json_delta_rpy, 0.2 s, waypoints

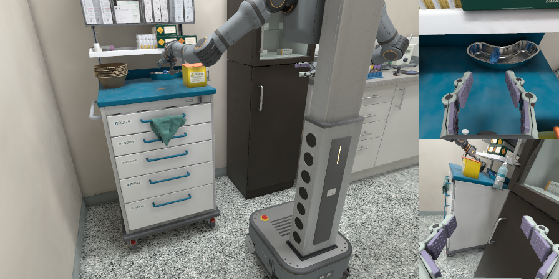R 415 -211 1035, 43 90 -7, 88 -40 26, 106. L 650 515 1087, 89 2 -46, 2 -100 0, 59. Camera -858 805 1297, 86 -31 -41, -35 -94 -3

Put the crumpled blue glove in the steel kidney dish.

{"right": {"position": {"x": 0.6, "y": -0.1, "z": -0.4}, "rotation": {"roll": -0.1, "pitch": 0.1, "yaw": 0.0}}, "left": {"position": {"x": -14.0, "y": 2.3, "z": 6.7}, "rotation": {"roll": -0.1, "pitch": 0.7, "yaw": 0.5}}}
